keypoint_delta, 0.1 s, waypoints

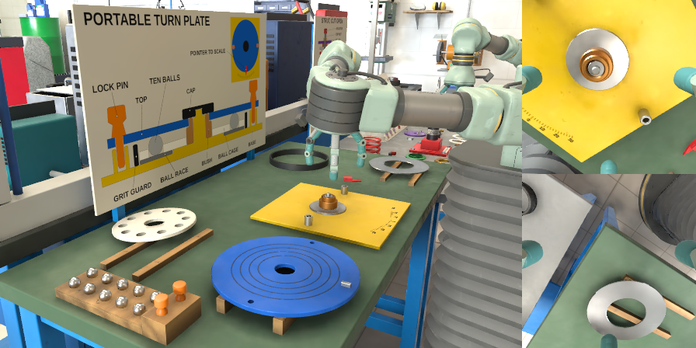R 604 259 1399, -1 100 0, -45 -1 -89, 123, tips 0 -69 147, 60 35 147, -60 35 147. L 176 313 1026, 1 100 0, -77 1 64, 122, tips 0 68 147, 61 -35 147, -60 -34 146. Base. Camera 424, 0 31 95, 100 -1 0

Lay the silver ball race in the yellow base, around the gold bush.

R485516496455501488530499510t500507500i486493500m514493500 L535507564546500508470498499t500494500i487508500m514508500
